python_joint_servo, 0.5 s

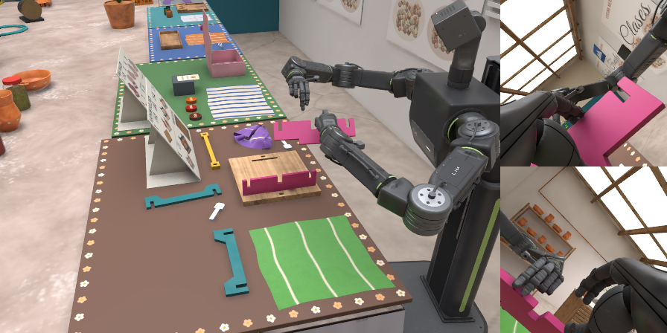R joints 77 50 -61 95 147 -55 -59, 502 -74 299, 0 71 -71, 1 71 71, 30, tips 12 18 104, 20 61 105, 5 61 105, -8 34 55, -18 33 50. L joints 73 50 -70 113 141 -35 -57, 435 -4 239, -1 -71 -71, 0 71 -71, 73, tips 13 3 105, 20 -83 106, 5 -82 105, -9 -36 47, -18 -35 43. Torso joints 637. Base. Camera 698 1198 851, -1 -85 -52, -100 3 -2
right.servo_j([1.339, 0.866, -1.064, 1.657, 2.564, -0.952, -1.033])
right.gripper.move(0.030)
right.move_thumb(0.012, 0.018, 0.104)
right.move_index(0.020, 0.061, 0.105)
right.move_middle(0.005, 0.061, 0.105)
right.move_ring(-0.008, 0.034, 0.055)
right.move_little(-0.018, 0.033, 0.050)
left.servo_j([1.277, 0.870, -1.222, 1.980, 2.469, -0.606, -1.002])
left.gripper.move(0.073)
left.move_thumb(0.013, 0.003, 0.105)
left.move_index(0.020, -0.083, 0.106)
left.move_middle(0.005, -0.082, 0.105)
left.move_ring(-0.009, -0.036, 0.047)
left.move_little(-0.018, -0.035, 0.043)
torso.move(0.637)
base.move(0.000, 0.000, 0.000)

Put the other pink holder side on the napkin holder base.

right.servo_j([1.340, 0.866, -1.065, 1.661, 2.562, -0.948, -1.030])
right.move_ring(-0.009, 0.034, 0.055)
left.servo_j([1.275, 0.874, -1.219, 1.984, 2.470, -0.607, -1.004])
left.gripper.move(0.058)
left.move_thumb(0.013, -0.028, 0.104)
left.move_index(0.020, -0.071, 0.108)
left.move_middle(0.005, -0.065, 0.104)
left.move_little(-0.018, -0.034, 0.044)
base.move(0.058, -0.091, 0.134)
